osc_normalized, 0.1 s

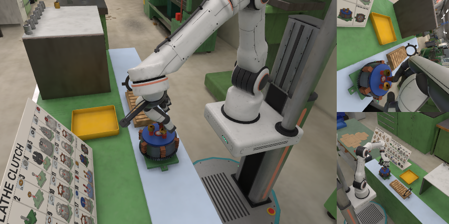R 447 110 988, -52 1 -86, 25 -96 -16, 19, tips 24 38 155, 24 95 157, 8 62 105, -14 57 94, -31 55 84. Base. Camera 642 705 1498, -26 -77 -59, -95 30 4

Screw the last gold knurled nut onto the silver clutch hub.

[-0.002, 0.001, -0.016, 0.009, 0.010, 0.018, 0.72, 0.000, 0.000, 0.000, 0.000, 0.000, 0.000, 0.000, 0.000, 0.000, 0.000, 0.000, 0.000, 0.000, 0.000, 0.000, 0.000, 0.000, 0.000]
